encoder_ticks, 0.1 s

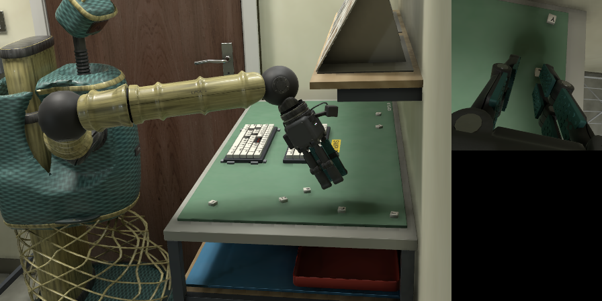R joints 144 62 40 83 -81 -66 29, 837 -641 83, 48 -13 -87, -26 -97 0, 30. Torso joints 359. Base. Camera 804 -1936 600, -14 93 -33, 99 13 -7
3687,2749,2498,2991,1122,1295,2374,30,359,0,0,2048

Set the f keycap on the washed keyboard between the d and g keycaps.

3662,2771,2506,2959,1137,1352,2264,30,359,0,0,2048
